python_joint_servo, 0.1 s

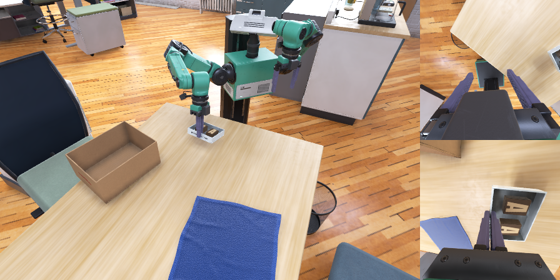R joints 16 126 -16 99 -61 75 143, 394 -404 869, 21 -11 -97, -57 80 -21, 2. L joints 147 6 -102 71 145 -104 67, 390 -27 1019, 0 0 -100, 0 -100 0, 80. Torso joints 530. Camera 1165 -629 1551, -70 25 -67, 33 94 0
right.servo_j([0.278, 2.207, -0.282, 1.736, -1.067, 1.306, 2.496])
right.gripper.move(0.002)
left.servo_j([2.559, 0.097, -1.775, 1.242, 2.534, -1.809, 1.163])
left.gripper.move(0.080)
torso.move(0.530)

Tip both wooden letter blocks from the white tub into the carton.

right.servo_j([0.338, 2.216, -0.323, 1.643, -1.122, 1.292, 2.383])
right.gripper.move(0.000)
left.servo_j([2.560, 0.098, -1.775, 1.244, 2.534, -1.809, 1.164])
